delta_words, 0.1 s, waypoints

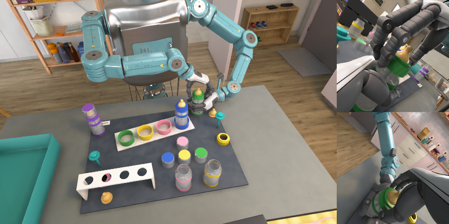R 104 608 688, 0 100 0, 100 0 10, 61, tips 15 9 124, 21 84 125, 4 84 125. L 61 665 694, -97 15 20, 20 0 98, 4, tips 15 -33 120, 21 -57 121, 4 -48 122. Base. Camera 734, -3 72 69, 100 5 0

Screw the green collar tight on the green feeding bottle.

R left 1 ccw 33 open 1t500500500i500500500m500501500 L right 1 down 1 close 4t503470487i499512496m501503498 B500500500
